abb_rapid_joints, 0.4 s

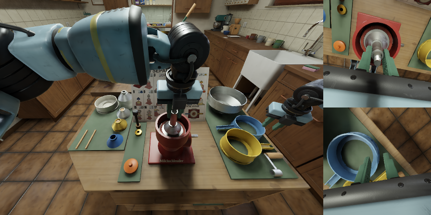R joints 130 73 -105 94 -96 78 52, 523 -503 891, 15 -10 -98, -50 -86 1, 28. L joints 139 6 -91 92 -78 91 86, 464 -43 1028, 13 1 -99, 1 -100 -1, 23. Torso joints 378. Base. Head 0 42. Camera 208 0 1287, 74 0 -67, 0 -100 0
T_ROB_R: MoveAbsJ [129.5,73.0,-105.3,94.0,-95.8,78.3,52.0], vmax, fine, tool0;
T_ROB_R: g_MoveTo 28.3;
T_ROB_L: MoveAbsJ [139.0,6.2,-91.1,91.7,-77.8,90.7,86.0], vmax, fine, tool0;
T_ROB_L: g_MoveTo 23.5;
Set_torso [378.0];
Set_base [0.0,0.0,0.0];
Set_head [-0.1,41.9];

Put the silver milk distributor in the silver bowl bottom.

T_ROB_R: MoveAbsJ [129.5,72.9,-105.3,93.9,-95.7,78.2,51.9], vmax, fine, tool0;
T_ROB_L: MoveAbsJ [137.9,6.3,-91.9,92.5,-78.9,89.6,86.5], vmax, fine, tool0;
T_ROB_L: g_MoveTo 19.1;
Set_base [-0.1,0.0,0.0];
